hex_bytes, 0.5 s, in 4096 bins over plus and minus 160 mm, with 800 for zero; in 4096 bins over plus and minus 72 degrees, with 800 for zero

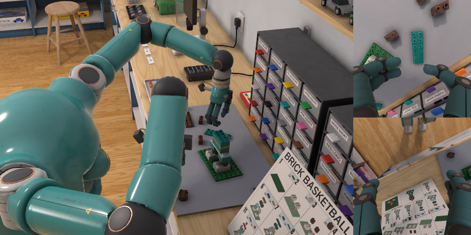R -16 678 730, 0 100 1, 18 -1 98, 126, tips 0 -75 146, 12 74 147, -12 74 147. L 145 866 1240, 1 100 0, 55 0 84, 38, tips 0 28 129, 12 -27 130, -12 -27 130. Base. Camera 955, 0 57 82, 100 1 0

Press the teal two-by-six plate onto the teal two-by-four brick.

80080080080080080000080080080080080080080080080085F8B398F807804752B42800800800800800800800800800800800800
